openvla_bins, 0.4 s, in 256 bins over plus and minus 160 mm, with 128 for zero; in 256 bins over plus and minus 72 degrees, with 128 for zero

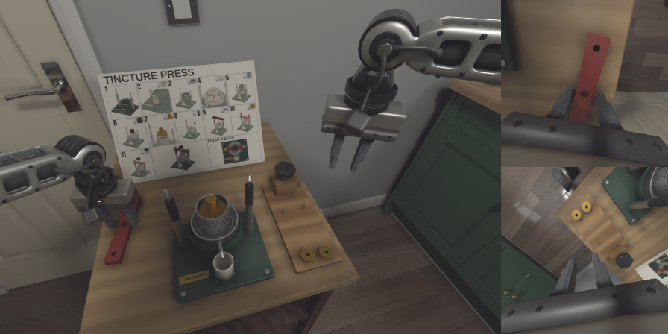R 174 -8 451, 0 73 68, -97 -18 19, 28. L -306 131 580, 0 73 68, -100 6 -6, 42. Base. Camera 1317, 0 -73 -68

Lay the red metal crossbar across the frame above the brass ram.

128 128 128 128 128 128 65 127 134 134 128 128 128 98 128 128 128
